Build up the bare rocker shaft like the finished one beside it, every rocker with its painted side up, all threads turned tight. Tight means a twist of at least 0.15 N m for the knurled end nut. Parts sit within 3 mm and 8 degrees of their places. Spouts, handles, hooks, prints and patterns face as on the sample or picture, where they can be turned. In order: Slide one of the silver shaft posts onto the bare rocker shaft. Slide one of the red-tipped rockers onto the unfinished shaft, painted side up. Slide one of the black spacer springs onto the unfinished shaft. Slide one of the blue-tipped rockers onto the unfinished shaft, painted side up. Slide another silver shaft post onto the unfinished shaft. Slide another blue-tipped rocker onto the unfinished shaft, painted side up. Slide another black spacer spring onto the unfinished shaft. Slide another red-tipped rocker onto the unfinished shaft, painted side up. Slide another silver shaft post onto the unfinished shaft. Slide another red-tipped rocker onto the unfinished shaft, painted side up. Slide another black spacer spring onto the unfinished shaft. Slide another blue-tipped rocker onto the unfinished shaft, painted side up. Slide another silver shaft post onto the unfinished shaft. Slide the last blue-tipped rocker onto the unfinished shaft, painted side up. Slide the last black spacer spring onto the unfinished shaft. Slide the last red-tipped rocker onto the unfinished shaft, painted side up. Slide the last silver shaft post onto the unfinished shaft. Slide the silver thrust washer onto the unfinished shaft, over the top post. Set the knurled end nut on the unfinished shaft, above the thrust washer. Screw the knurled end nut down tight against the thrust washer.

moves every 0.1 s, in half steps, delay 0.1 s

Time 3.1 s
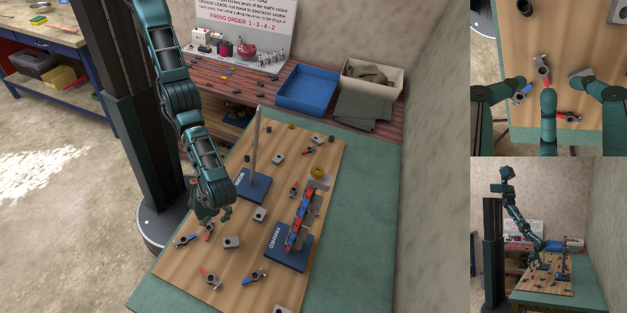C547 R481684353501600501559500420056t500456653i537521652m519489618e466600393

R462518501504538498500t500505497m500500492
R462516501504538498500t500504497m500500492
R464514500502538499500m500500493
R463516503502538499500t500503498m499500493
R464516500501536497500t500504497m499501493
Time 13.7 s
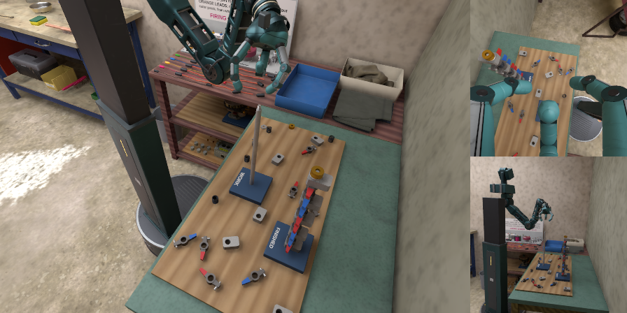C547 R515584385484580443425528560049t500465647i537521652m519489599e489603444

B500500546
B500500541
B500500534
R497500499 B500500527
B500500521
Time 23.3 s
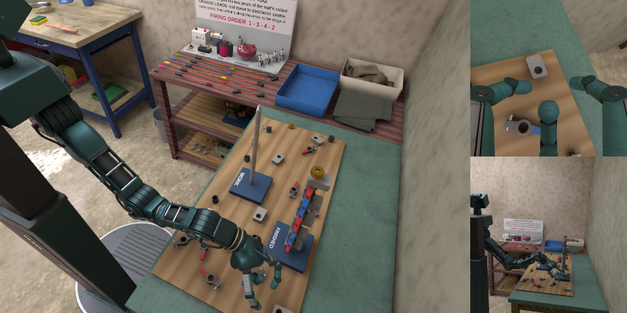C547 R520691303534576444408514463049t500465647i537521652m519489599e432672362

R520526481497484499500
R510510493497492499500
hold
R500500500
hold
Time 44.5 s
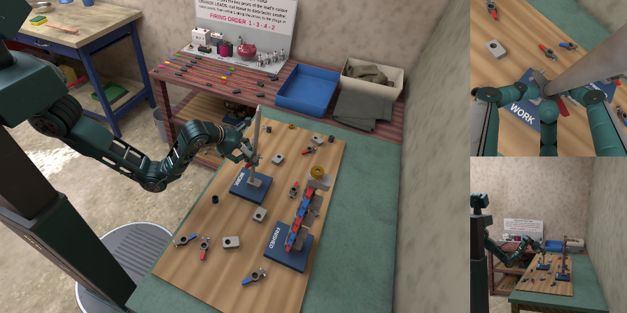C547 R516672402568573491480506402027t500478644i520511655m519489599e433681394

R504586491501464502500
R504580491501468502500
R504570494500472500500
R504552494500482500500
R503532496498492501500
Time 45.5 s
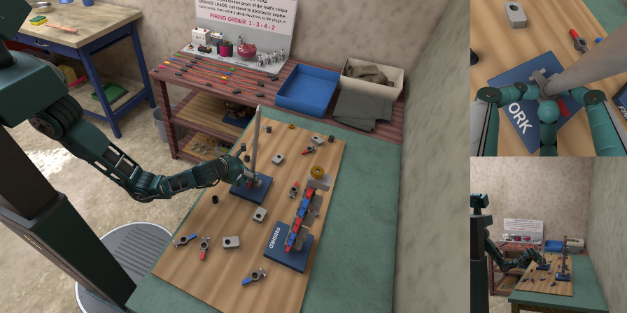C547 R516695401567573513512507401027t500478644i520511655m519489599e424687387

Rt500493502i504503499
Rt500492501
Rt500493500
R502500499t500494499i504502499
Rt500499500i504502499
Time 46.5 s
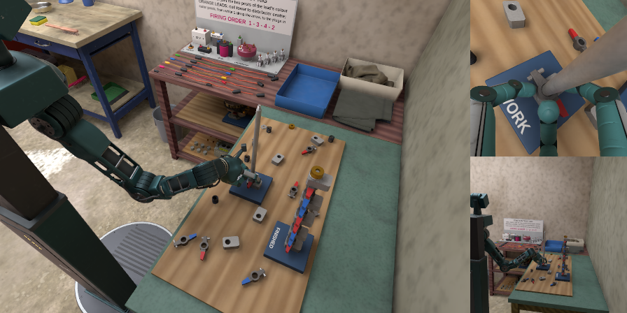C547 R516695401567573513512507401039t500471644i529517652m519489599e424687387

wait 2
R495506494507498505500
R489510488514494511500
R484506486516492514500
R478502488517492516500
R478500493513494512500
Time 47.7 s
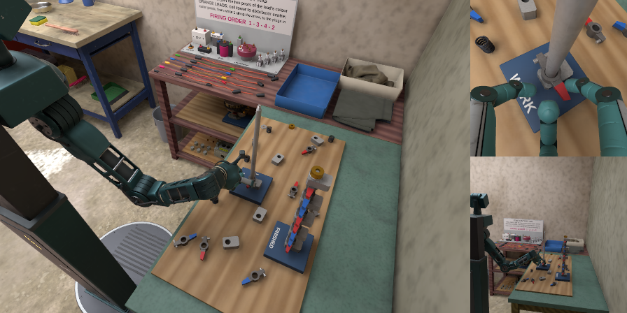C547 R510696398556578529516523404040t500472645i530517653m519489599e425685382

R505478493496500497500
R480464501495502494500
R450458516492504493500
R441472548492504493500
R451492576492502493500
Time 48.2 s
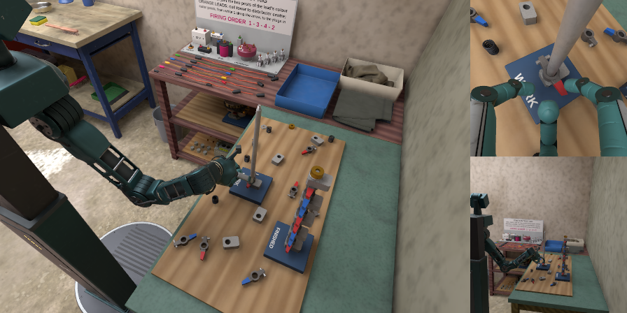C547 R507690399559577525516519403041t500470646i530517653m519489599e424687383

R480510593492498493500
R507520597492496493500
R525524593492494493500
R531522583492494493500
R526516561496494496500
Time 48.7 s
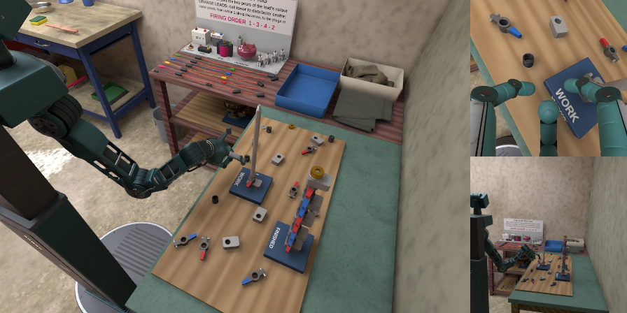C547 R503692422563575519518510402041t500470646i530517653m519489599e418691395

R519510537498496496500
R510504515
R502500504
hold
hold
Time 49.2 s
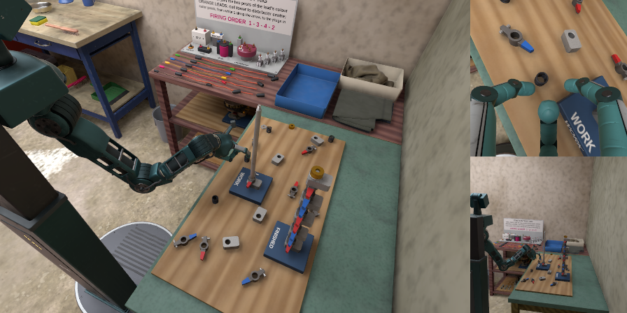C547 R508694431565574519521507402041t500470647i530517653m519489599e420690399

R505506506t500501499
R513512512
R519524520t500501499
R522534522t500501499
R517536516t500501499
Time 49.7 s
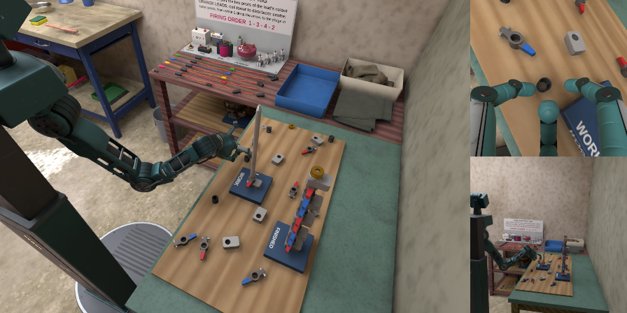C547 R511698434565574519521507402040t500471645i530517653m519489599e420690400

R511532508
R504526503
R500520500
R500512500
hold
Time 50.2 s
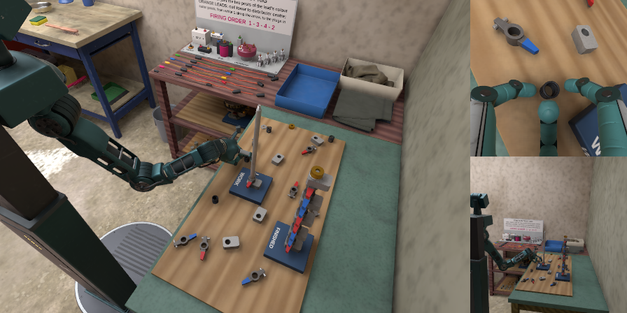C547 R513705436565574519521507402040t500472645i530517653m519489599e419690401

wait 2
Rt500509499i496498501
hold
Ri496498501
Rt500502500i495497501
Ri495497500
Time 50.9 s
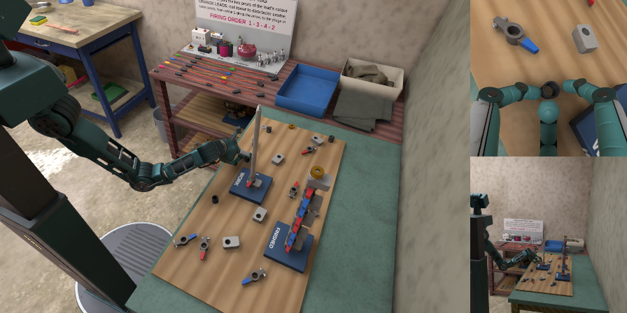C547 R513705436565574519521507402032t500480644i527516654m519489599e419690401

Ri494497499
Ri493496499
Ri494496499
Ri494496499
Ri493496498
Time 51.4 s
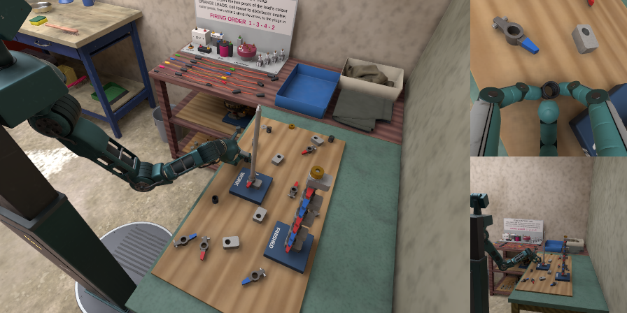C547 R513705436565574519521507402026t500480644i519511653m519489599e419690401

Rt500502498
Rt500502498
R500498500i495497498
R500488500t500503498
R502472499500504500500t500504498
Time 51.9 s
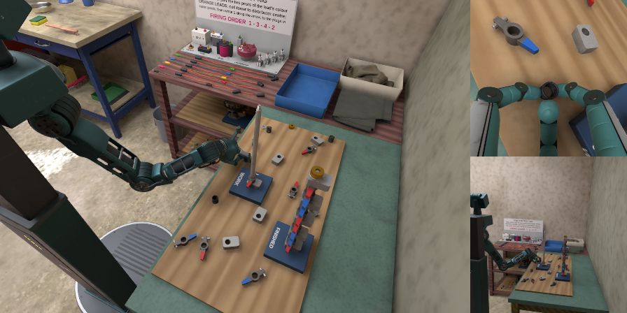C547 R513705436565574519521507402024t500479643i516510653m519489599e419690401

R505444497500514500500
R511420495500524500500
R515406490500530500500
R520400486500534500500
R523400484500534500500
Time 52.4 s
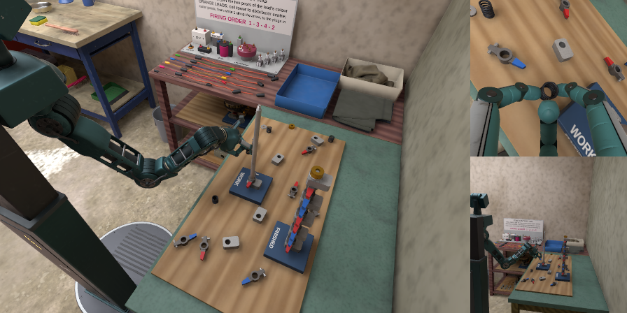C547 R515689434567574509505507400024t500480643i516509653m519489599e425687403

R523400484500534500500
R525400483500536500500
R526400480500536500500
R528400479497536499500
R528402477497536499500
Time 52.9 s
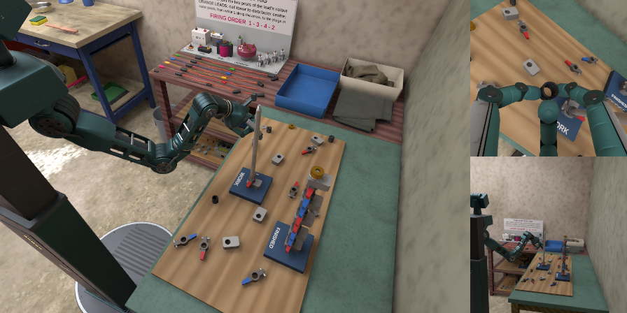C547 R522662429566574487473507404024t500480643i516509653m519489599e440673410

R529404474500536500500
R529402469500536500500
R526404467499534498500
R523404466499534498500
R516406461500534500500
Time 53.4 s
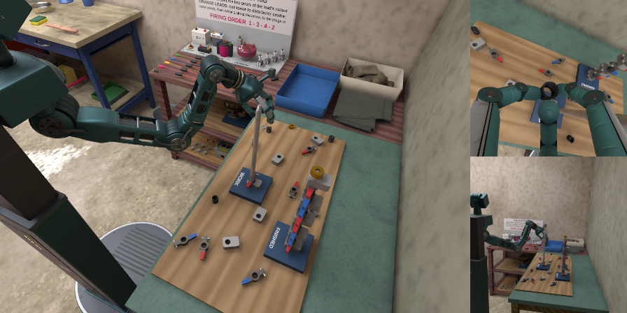C547 R529636420558574465443507418024t500480643i516509653m519489599e453651417

R508408453500534500500
R493414445497530499500
R476422440497528499500
R458440439500526500500
R448460441500522500500
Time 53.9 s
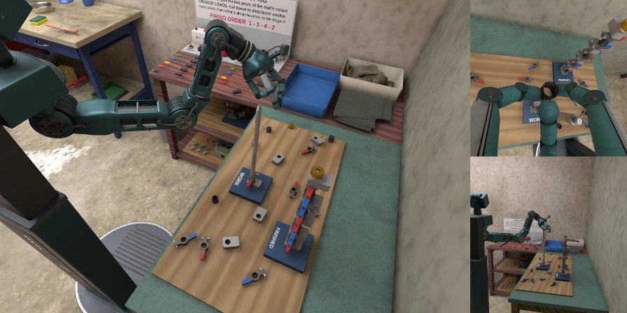C547 R529612407545574449421506439024t500480643i516509653m519489599e459629417

R456478457500514500500
R469488475500508500500
R486496489498504501500
hold
hold
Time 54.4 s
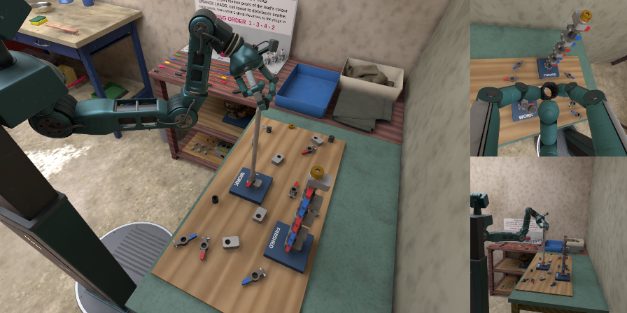C547 R519606397539574445414507449024t500480643i516509653m519489599e460627415

hold
R495500512499500498500
R490502525
R488504533498500496500
R488508533497500495500
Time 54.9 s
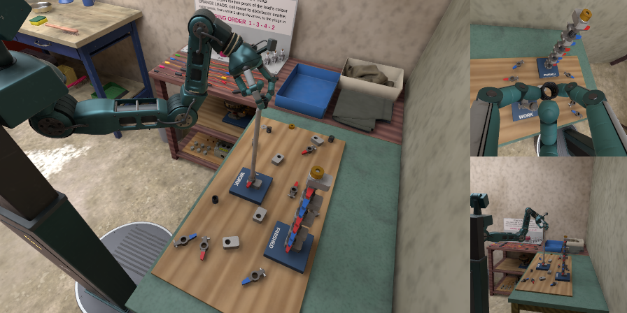C547 R518606399539573444414507449024t500480643i516509653m519489599e460628417

R491518522
R496524509
R499528503
R500530500
R500528500
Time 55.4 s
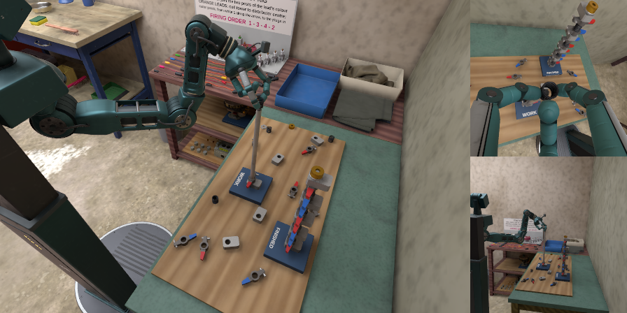C547 R516611404541571443414508449024t500480643i516509653m519489599e457634421

R500524500
R500514500
hold
hold
R498514501
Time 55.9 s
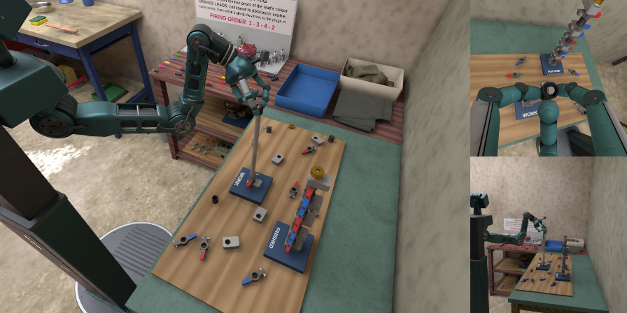C547 R516616404541571443414508449024t500480643i516509653m519489599e456638421

R498534501
R500566500
R500590500
R500604500
R500610500
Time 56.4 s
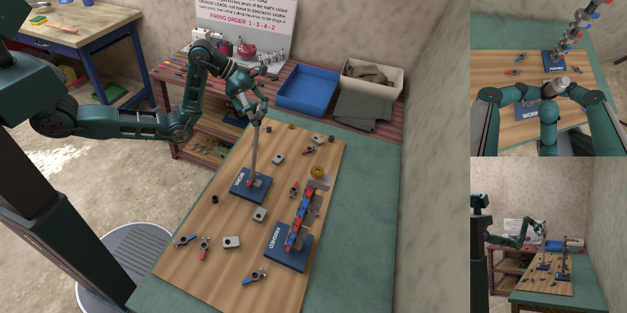C547 R516629404541571443414508449024t500480643i516509653m519489599e453650420

R500612500
R500612500
R500612500499500498500
R500612500
R498612501
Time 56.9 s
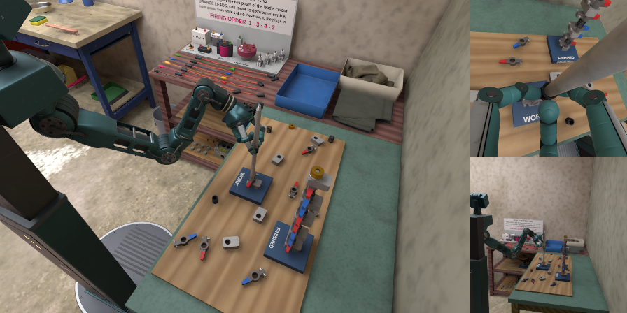C547 R516659404541571443414508449024t500480643i516509653m519489599e439672416

R500608500
R500596500
R500580500
R500554500
R500532500
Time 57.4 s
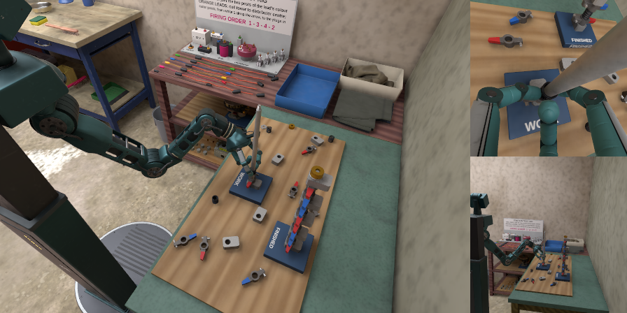C547 R516686404541571443414508449024t500480643i516509653m519489599e426684412

R500514500
hold
hold
Rt500492502i504502499
Rt500493500
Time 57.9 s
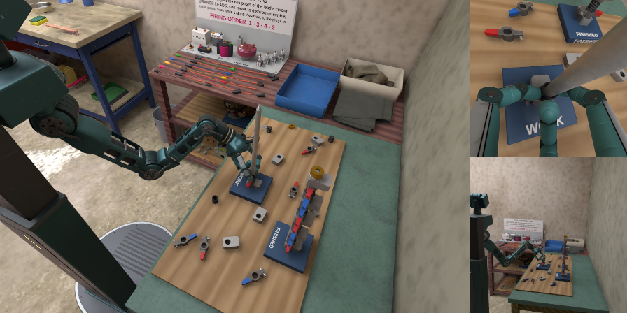C547 R516690404541571443414508449024t500480643i517510653m519489599e424686411

hold
Rt500494500i504502499
Rt500497501i505503500
Rt500499501i505503500
Ri506504501
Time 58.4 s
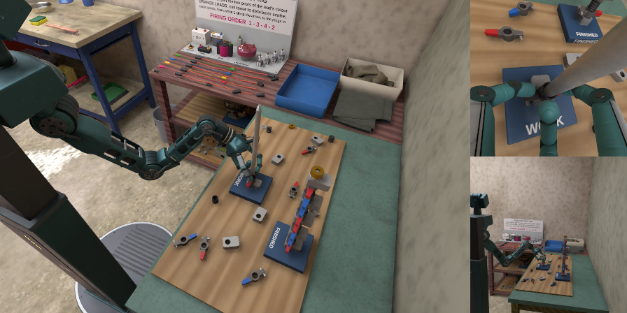C547 R516690404541571443415508449035t500470644i523513652m519489599e424686411

Ri506504500
Ri505503500
hold
hold
R485496505500498500500t500499502
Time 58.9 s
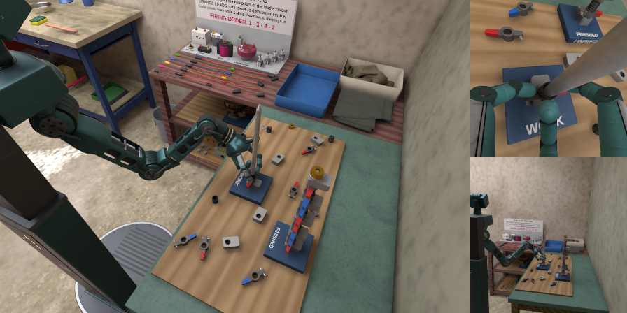C547 R516690404541571443415508449039t500471644i529517652m519489599e424686411

R469494509500492500500
R445496501500484500500
R428498482501478502500
R436502445501474502500
R457502410503474501500
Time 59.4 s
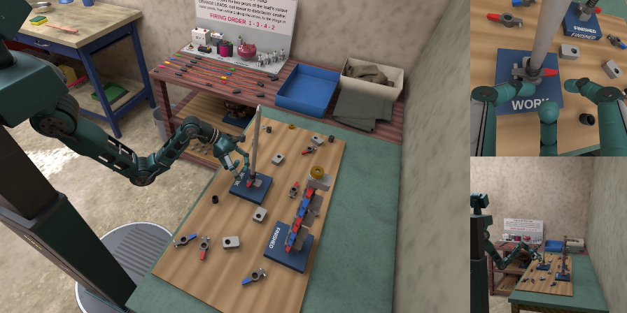C547 R504689403548571449422508438040t500470646i530517652m519489599e415691408

R478502390503474501500
R492502387500476500500
R499504388500478500500
R505504390501480502500
R510506387501482502500
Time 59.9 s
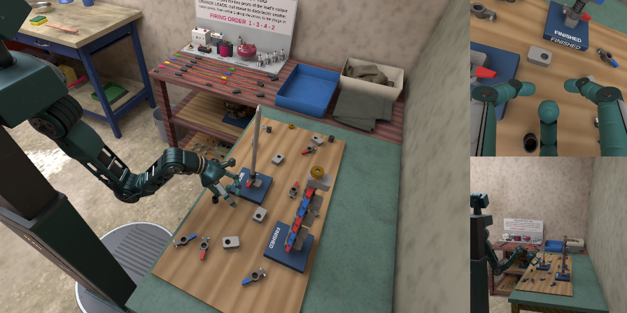C547 R500690374558572462438509422040t500470646i530517652m519489599e407696392

R512506386501484502500
R514506390501486502500
R516506389500488500500
R516508391502490499500
R519510392503492501500
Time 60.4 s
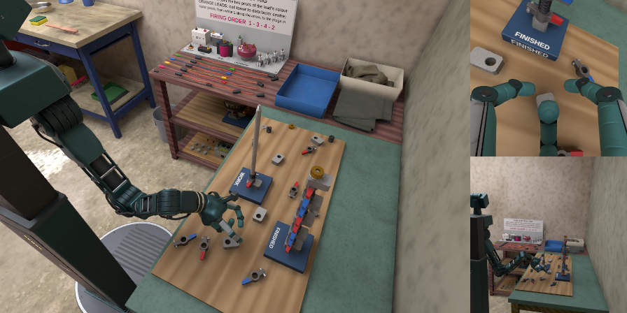C547 R503692344563573471450509414040t500470646i530517652m519489599e412691376

R519510396
R518508403500498500500
R513506428500498500500
R508504458
R503502480
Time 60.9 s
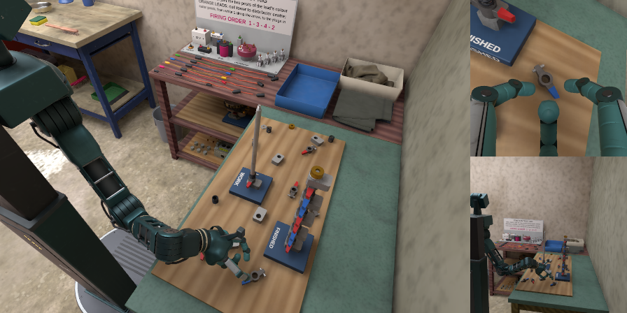C547 R507694320563573475453510412040t500470646i530517652m519489599e418682360

hold
hold
hold
R508506503t500501498
R516512505
R526524507498498501500
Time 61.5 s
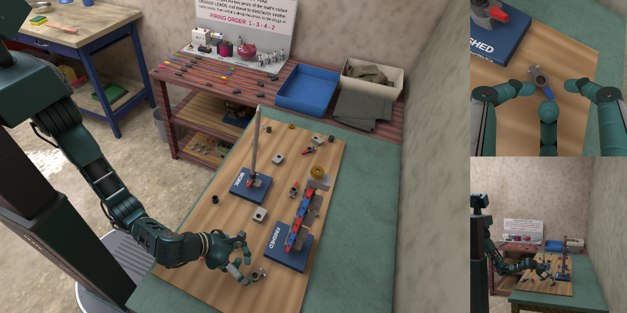C547 R508695318563573475453510412040t500470646i530517652m519489599e418681358

R530534507t500501499
R524536503
R514532502
R504528500
R500520500
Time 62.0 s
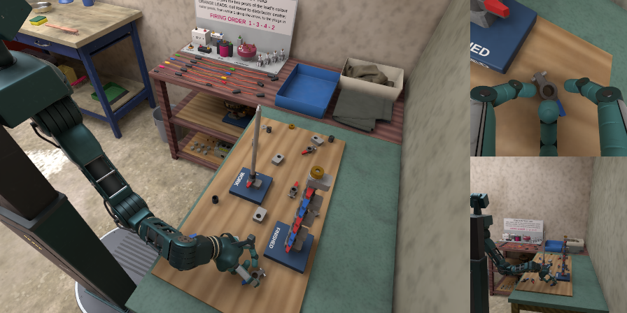C547 R514703319563573475454509412039t500472644i530517652m519489599e421680360

R499512498
hold
hold
hold
Rt500505499i496498501
hold
